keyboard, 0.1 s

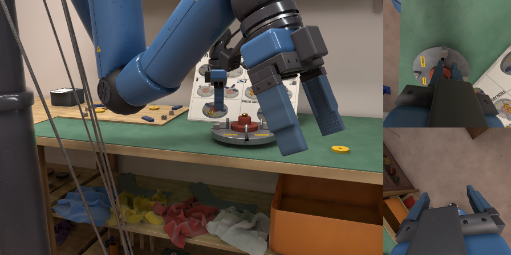R 141 113 393, 33 89 -31, -68 0 -73, 94. L 88 229 1123, 0 100 0, 13 0 99, 22. Base. Camera 337, 0 26 97, 100 1 0

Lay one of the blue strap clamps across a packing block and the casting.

L> a14 f2 w12 e2 z17
